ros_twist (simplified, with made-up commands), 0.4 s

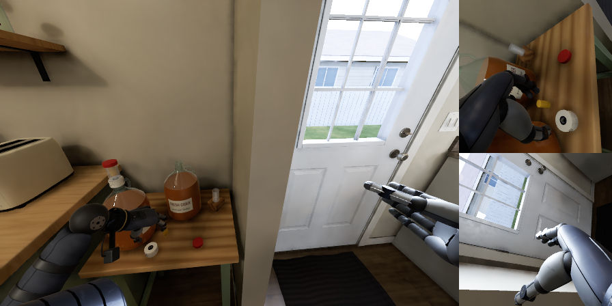R 490 -60 1131, 53 85 1, 80 -49 -33, 96, tips 15 -12 123, 21 106 124, 4 106 125, -13 107 122, -28 104 102. L 281 498 826, 12 27 -96, -96 27 -5, 60, tips 15 -9 124, 24 -84 125, 6 -84 125, -10 -40 67, -22 -39 60. Base. Camera 126 52 1314, 75 51 -42, 56 -83 0

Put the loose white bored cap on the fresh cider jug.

right_twist: {linear: {x: 0.000, y: 0.000, z: 0.000}, angular: {x: 0.00, y: 0.00, z: 0.00}}
right_gripper: {position: 0.096}
right_thumb: {thumb_x: 0.000, thumb_y: 0.000, thumb_z: 0.000}
right_index: {index_x: 0.000, index_y: 0.000, index_z: 0.000}
right_middle: {middle_x: 0.000, middle_y: 0.000, middle_z: 0.000}
right_ring: {ring_x: 0.000, ring_y: 0.000, ring_z: 0.000}
right_little: {little_x: 0.000, little_y: 0.000, little_z: 0.000}
left_twist: {linear: {x: -0.023, y: 0.025, z: -0.077}, angular: {x: 0.12, y: 0.07, z: -0.15}}
left_gripper: {position: 0.060}
left_thumb: {thumb_x: 0.000, thumb_y: 0.000, thumb_z: 0.000}
left_index: {index_x: 0.000, index_y: 0.000, index_z: 0.000}
left_middle: {middle_x: 0.000, middle_y: 0.000, middle_z: 0.000}
left_ring: {ring_x: 0.000, ring_y: 0.000, ring_z: 0.000}
left_little: {little_x: 0.000, little_y: 0.000, little_z: 0.000}
cmd_vel: {linear: {x: 0.000, y: 0.000}, angular: {z: 0.000}}
